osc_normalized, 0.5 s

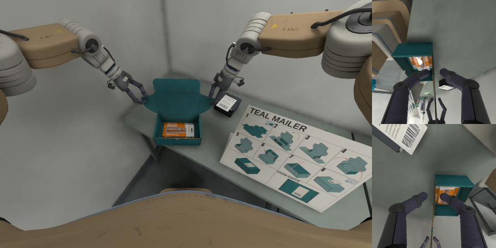R 522 -118 184, 0 31 -95, -100 2 0, 25, tips 0 -22 146, 0 20 146. L 529 199 184, -1 -50 -87, 100 -2 0, 20, tips 0 20 145, 0 -16 146. Base. Head 0 55. Camera 92 1 604, 57 0 -82, 0 -100 0

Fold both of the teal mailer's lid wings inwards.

[-0.002, -0.001, 0.001, 0.000, 0.000, 0.000, 0.80, 0.000, 0.057, 0.000, 0.000, -0.045, -0.001, -0.001, 0.001, -0.002, 0.000, 0.000, 0.000, 0.80, 0.000, -0.046, -0.001, 0.000, 0.050, -0.002, 0.000, 0.000, 0.000, 0.000, 0.000]
